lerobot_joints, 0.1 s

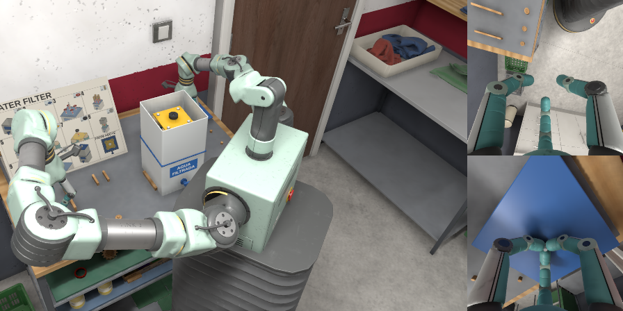R joints 80 54 -109 44 -96 79 -108, 524 -577 840, 0 0 -100, -29 -96 0, 4, tips 0 -9 134, 9 5 134, -9 5 134. L joints 128 48 -113 105 -101 110 -149, 456 271 1154, 0 1 -100, -97 -25 0, 43, tips 0 30 146, 25 -15 146, -26 -14 146. Torso joints 405. Base. Camera -175 812 2065, 23 -69 -68, -91 -40 11
{"right_j1.pos": 80.3, "right_j2.pos": 53.9, "right_j3.pos": -109.1, "right_j4.pos": 44.4, "right_j5.pos": -96.5, "right_j6.pos": 79.4, "right_j7.pos": -107.8, "right_grip.pos": 3, "right_thumb_x.pos": 0.0, "right_thumb_y.pos": -9.4, "right_thumb_z.pos": 133.8, "right_index_x.pos": 8.8, "right_index_y.pos": 5.3, "right_index_z.pos": 134.2, "right_middle_x.pos": -8.8, "right_middle_y.pos": 5.1, "right_middle_z.pos": 134.0, "left_j1.pos": 127.5, "left_j2.pos": 48.4, "left_j3.pos": -113.1, "left_j4.pos": 105.1, "left_j5.pos": -101.0, "left_j6.pos": 109.6, "left_j7.pos": -149.1, "left_grip.pos": 30, "left_thumb_x.pos": 0.0, "left_thumb_y.pos": 29.7, "left_thumb_z.pos": 146.4, "left_index_x.pos": 25.5, "left_index_y.pos": -14.8, "left_index_z.pos": 146.2, "left_middle_x.pos": -25.9, "left_middle_y.pos": -14.3, "left_middle_z.pos": 146.5, "t1.pos": 404.8, "forward.pos": 0.0, "left.pos": 0.0, "turn_left.pos": 0.0}

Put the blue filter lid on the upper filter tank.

{"right_j1.pos": 80.2, "right_j2.pos": 53.9, "right_j3.pos": -109.1, "right_j4.pos": 44.3, "right_j5.pos": -96.4, "right_j6.pos": 79.4, "right_j7.pos": -107.8, "right_grip.pos": 0, "right_thumb_x.pos": 0.0, "right_thumb_y.pos": -4.4, "right_thumb_z.pos": 128.8, "right_index_x.pos": 0.8, "right_index_y.pos": 0.3, "right_index_z.pos": 127.2, "right_middle_x.pos": -1.8, "right_middle_y.pos": 1.1, "right_middle_z.pos": 127.0, "left_j1.pos": 127.5, "left_j2.pos": 48.4, "left_j3.pos": -113.1, "left_j4.pos": 105.1, "left_j5.pos": -101.0, "left_j6.pos": 109.6, "left_j7.pos": -149.1, "left_grip.pos": 31, "left_thumb_x.pos": 0.0, "left_thumb_y.pos": 30.2, "left_thumb_z.pos": 146.7, "left_index_x.pos": 25.1, "left_index_y.pos": -15.0, "left_index_z.pos": 146.4, "left_middle_x.pos": -26.1, "left_middle_y.pos": -14.0, "left_middle_z.pos": 146.6, "t1.pos": 404.8, "forward.pos": 0.0, "left.pos": 0.0, "turn_left.pos": 0.0}
